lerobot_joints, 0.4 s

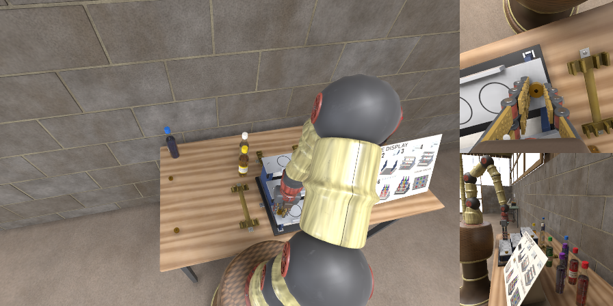R joints 45 -2 46 122 0 15 168, 262 -228 852, 0 0 -100, 54 84 0, 23. Torso joints 229. Base. Camera 40 150 1716, 55 -32 -77, -50 -87 0
{"j1.pos": 44.6, "j2.pos": -2.4, "j3.pos": 45.6, "j4.pos": 121.6, "j5.pos": 0.1, "j6.pos": 15.1, "j7.pos": 168.3, "grip.pos": 17, "t1.pos": 229.1, "forward.pos": 0.0, "left.pos": 0.0, "turn_left.pos": 0.0}

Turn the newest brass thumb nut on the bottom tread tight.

{"j1.pos": 44.6, "j2.pos": -2.4, "j3.pos": 45.6, "j4.pos": 121.5, "j5.pos": 0.3, "j6.pos": 15.3, "j7.pos": 168.0, "grip.pos": 25, "t1.pos": 229.1, "forward.pos": 0.0, "left.pos": 0.1, "turn_left.pos": 0.0}
